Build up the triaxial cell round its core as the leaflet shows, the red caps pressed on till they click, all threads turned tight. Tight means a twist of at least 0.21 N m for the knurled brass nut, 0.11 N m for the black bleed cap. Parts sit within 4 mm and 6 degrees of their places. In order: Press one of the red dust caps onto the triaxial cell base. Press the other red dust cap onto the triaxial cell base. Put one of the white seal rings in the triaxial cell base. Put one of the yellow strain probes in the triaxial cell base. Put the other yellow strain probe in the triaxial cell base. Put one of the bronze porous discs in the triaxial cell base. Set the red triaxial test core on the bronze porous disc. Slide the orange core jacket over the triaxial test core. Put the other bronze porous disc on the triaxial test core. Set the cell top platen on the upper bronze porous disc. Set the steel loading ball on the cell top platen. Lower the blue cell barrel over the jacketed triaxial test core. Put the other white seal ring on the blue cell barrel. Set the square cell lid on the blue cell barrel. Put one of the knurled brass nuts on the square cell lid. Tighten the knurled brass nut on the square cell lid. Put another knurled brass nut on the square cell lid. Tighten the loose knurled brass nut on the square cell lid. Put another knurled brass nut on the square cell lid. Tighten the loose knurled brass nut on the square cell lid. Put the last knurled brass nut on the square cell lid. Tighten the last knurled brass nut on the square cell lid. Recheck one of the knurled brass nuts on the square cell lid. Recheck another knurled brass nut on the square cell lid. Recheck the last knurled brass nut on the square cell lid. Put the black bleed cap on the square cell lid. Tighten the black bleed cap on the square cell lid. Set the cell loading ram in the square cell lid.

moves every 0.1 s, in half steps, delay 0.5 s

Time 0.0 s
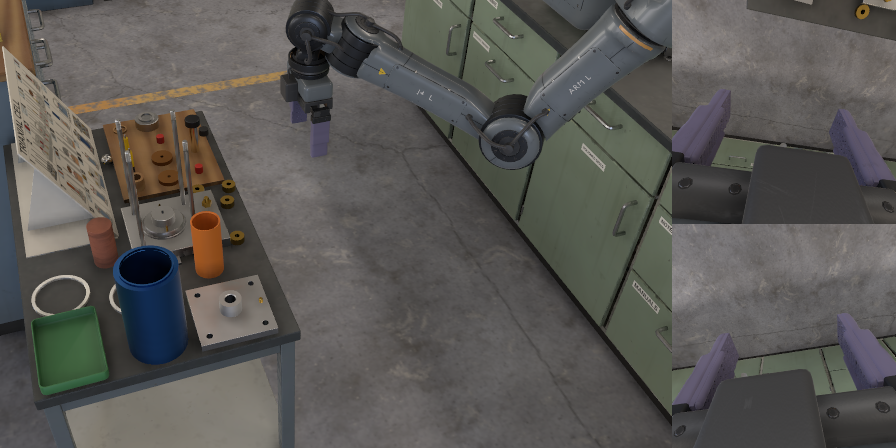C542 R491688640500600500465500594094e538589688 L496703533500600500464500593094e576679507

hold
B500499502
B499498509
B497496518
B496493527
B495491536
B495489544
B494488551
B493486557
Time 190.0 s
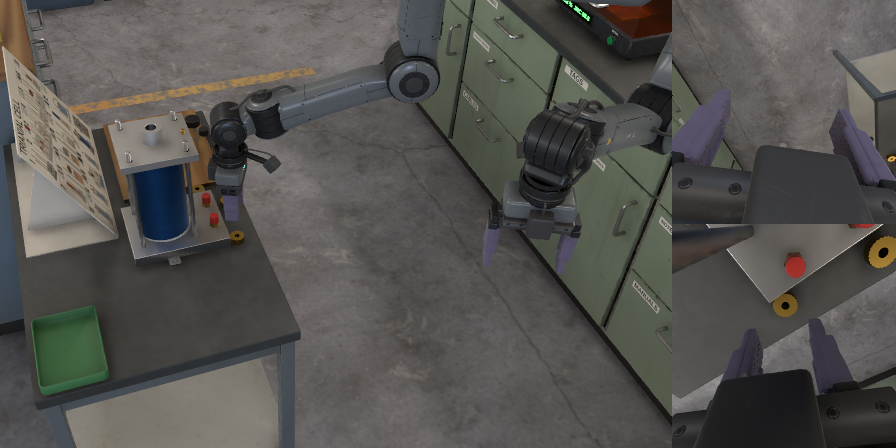C542 R457780566500600500503500600045e540691571 L576703457500600500401500512094e636678517

hold
hold
hold
R502500499
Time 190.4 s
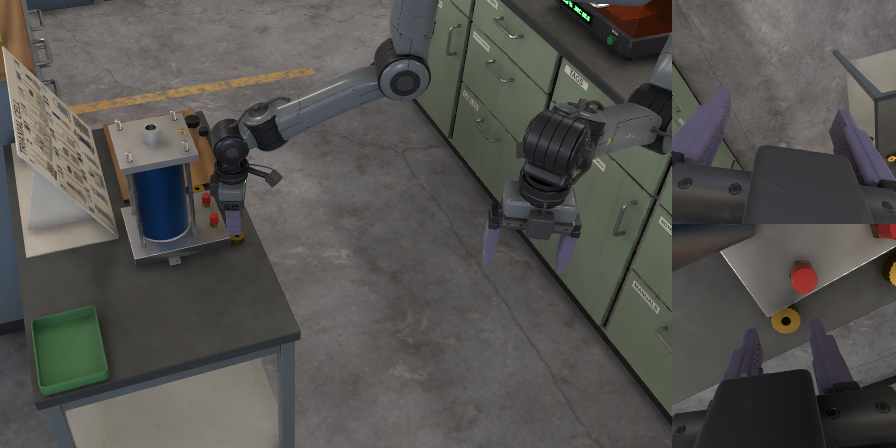C542 R457786566500600500499500600045e538690571 L576703457500600500401500512094e636678517

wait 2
R501502502
R501518502
R501534502502500499500
R501538502
R501534502500500500477
R500530500
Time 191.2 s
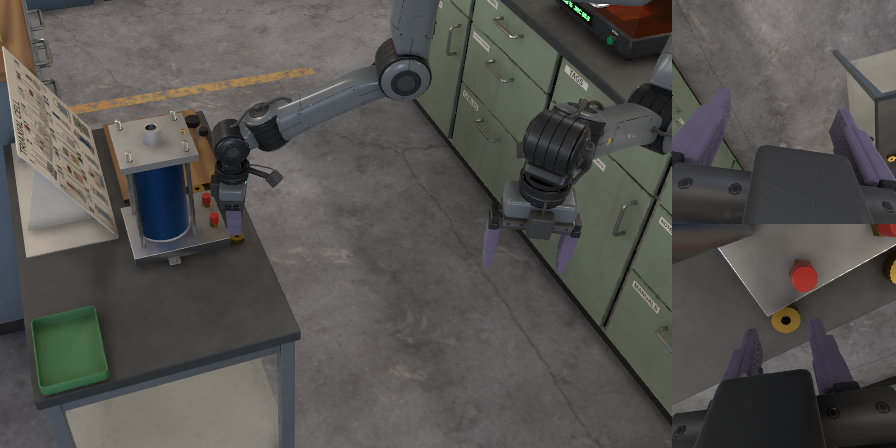C542 R457786566500600500499500600045e538690571 L576703457500600500401500511094e636678517

R500524500
R500514500
hold
hold
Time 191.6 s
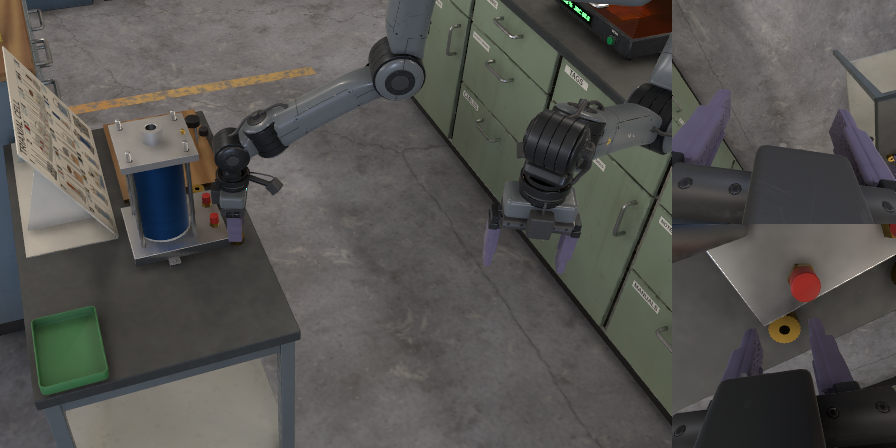C542 R458793566500600500499500600045e534690572 L576703457500600500401500512094e636678517

hold
hold
hold
R501504506e495494509 L501496502
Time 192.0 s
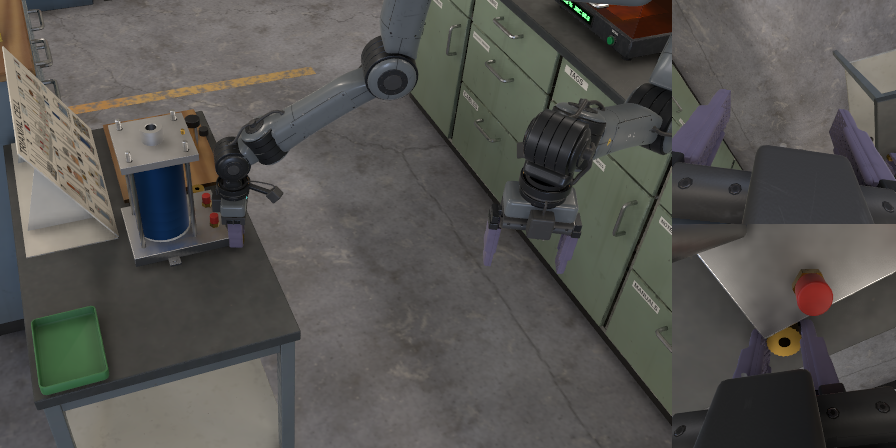C542 R457796565500600500499500600031e532690571 L576703457500600500401500511094e636678517

R501490506e495482509 L501482502e500482500
R501470506e498466505 L500466500e500466500
R498452505e503458503 L498454501e499456498
R496446506e507458501 L498450501e499456498
R496448506e507460501 L499452503e499458498
R502460499e500460500 L500462500e500460500
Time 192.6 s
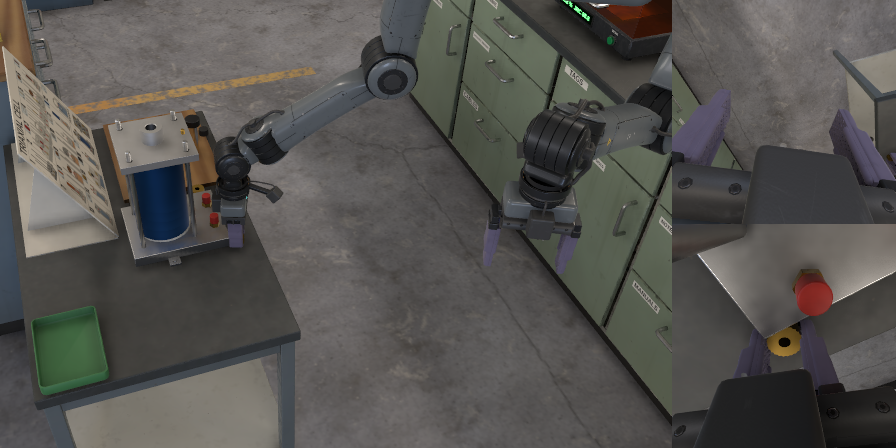C542 R457796565500600500499500600030e532690572 L576702457500600500401500511094e636678517

R501476497e491460499 L502476499e502464504
Re490478498 L500492500
hold
hold
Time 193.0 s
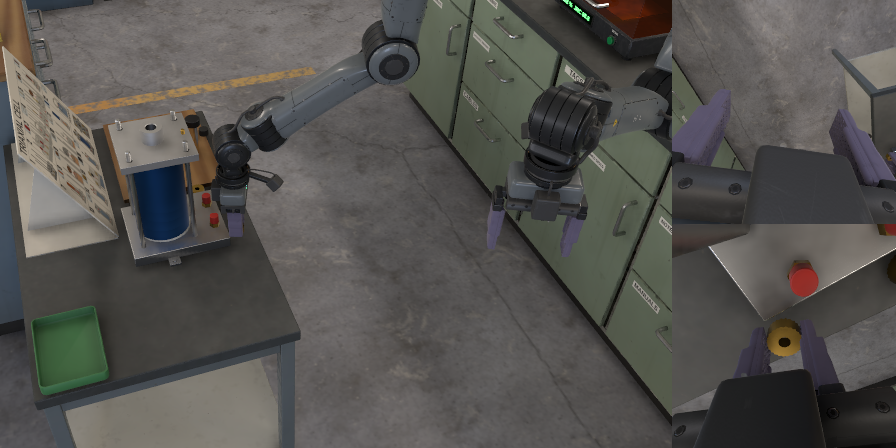C542 R457786567500600500499500600030e532679573 L576691457500600500401500512094e635667517

hold
hold
R500470500
R499440498500498500500
